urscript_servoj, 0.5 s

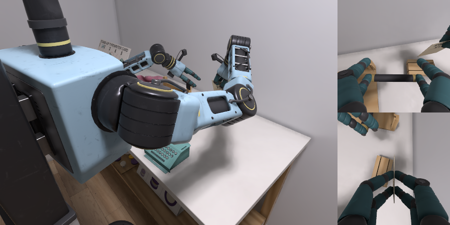R joints 68 15 -41 59 56 -85 34, 675 -111 171, 33 33 -89, 94 -18 28, 0, tips 19 -4 130, 19 6 131, -19 5 131, -19 -6 131. L joints 53 21 -46 89 33 -66 112, 665 55 169, 70 -31 -64, -41 -91 0, 89, tips 19 53 131, 19 -53 131, -19 -53 131, -19 54 131. Torso joints 666. Base. Camera -124 -438 528, 67 54 -52, 62 -79 -2
servoj([1.1936, 0.2654, -0.7089, 1.0264, 0.9744, -1.4847, 0.5978]) # right
rq_move(255) # right
set_thumb([0.019, -0.004, 0.130]) # right
set_index([0.019, 0.006, 0.131]) # right
set_middle([-0.019, 0.005, 0.131]) # right
set_ring([-0.019, -0.006, 0.131]) # right
servoj([0.9250, 0.3705, -0.8081, 1.5527, 0.5839, -1.1457, 1.9595]) # left
rq_move(51) # left
set_thumb([0.019, 0.053, 0.131]) # left
set_index([0.019, -0.053, 0.131]) # left
set_middle([-0.019, -0.053, 0.131]) # left
set_ring([-0.019, 0.054, 0.131]) # left
set_torso([0.666])
set_base([0.000, 0.000, 0.0000])

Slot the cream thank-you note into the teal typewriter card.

servoj([1.1228, 0.5385, -0.9611, 1.6249, 0.7346, -1.4406, 0.2943]) # right
set_thumb([0.019, 0.016, 0.118]) # right
set_index([0.019, -0.024, 0.109]) # right
set_middle([-0.019, -0.027, 0.108]) # right
set_ring([-0.019, 0.025, 0.109]) # right
servoj([0.8977, 0.3515, -0.8382, 1.6550, 0.4497, -1.2575, 2.1160]) # left
set_middle([-0.019, -0.034, 0.132]) # left
set_ring([-0.019, 0.034, 0.132]) # left
